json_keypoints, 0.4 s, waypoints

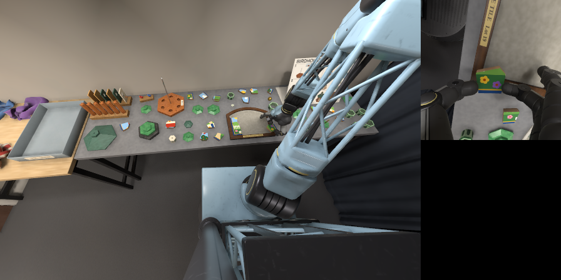R 465 -208 52, 4 -1 -100, 96 28 3, 40, tips 0 -34 158, 30 96 176, 0 29 160, -30 96 176. Base. Head -2 63. Camera 3 201 803, 45 -1 -89, -3 -100 0
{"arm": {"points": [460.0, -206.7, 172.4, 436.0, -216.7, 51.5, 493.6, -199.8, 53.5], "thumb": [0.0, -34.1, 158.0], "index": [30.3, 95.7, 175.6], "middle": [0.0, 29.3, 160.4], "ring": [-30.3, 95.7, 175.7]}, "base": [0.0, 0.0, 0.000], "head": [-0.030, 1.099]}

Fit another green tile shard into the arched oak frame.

{"arm": {"points": [457.7, -154.6, 170.6, 438.4, -154.4, 50.0, 482.6, -163.5, 51.4], "thumb": [0.0, -30.5, 156.6], "index": [30.3, 95.4, 175.8], "middle": [0.0, 22.4, 157.5], "ring": [-30.3, 95.3, 175.8]}, "head": [-0.028, 1.099]}
